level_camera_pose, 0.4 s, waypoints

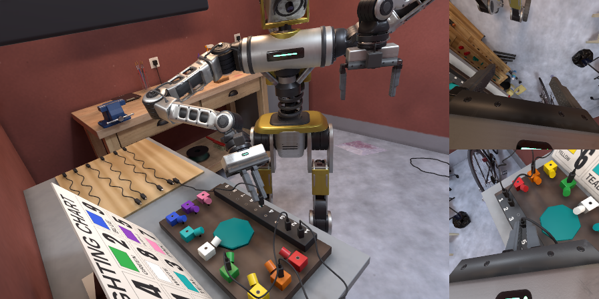R 21 425 535, 25 71 -65, -93 0 -36, 11. L 351 265 715, 0 100 0, 97 0 -23, 110. Base. Camera 524, -7 47 88, 99 15 0
R505606384525571435407500464011 L588566429500600500597500477110 B500500500

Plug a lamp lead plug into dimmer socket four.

R507612382525572435406500465000
